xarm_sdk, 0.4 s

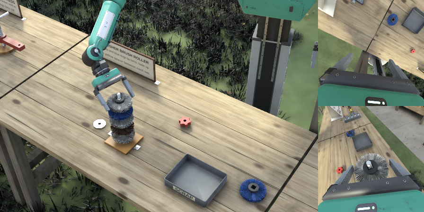R 584 -493 231, 42 67 -61, 85 -53 0, 110. L 475 249 486, 0 0 -100, 0 -100 0, 110. Camera 1862 150 1518, -69 -26 -68, -32 95 -3
right.set_servo_cartesian([584.4, -492.9, 231.3, -179.7, -52.1, 57.5])
right.set_gripper_position(850)
left.set_servo_cartesian([475.0, 249.2, 486.1, -179.9, 0.1, 0.0])
left.set_gripper_position(850)

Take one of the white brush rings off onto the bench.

right.set_servo_cartesian([582.4, -492.7, 230.9, -179.7, -52.1, 57.5])
right.set_gripper_position(541)
left.set_servo_cartesian([474.7, 249.1, 486.2, -180.0, 0.1, 0.0])
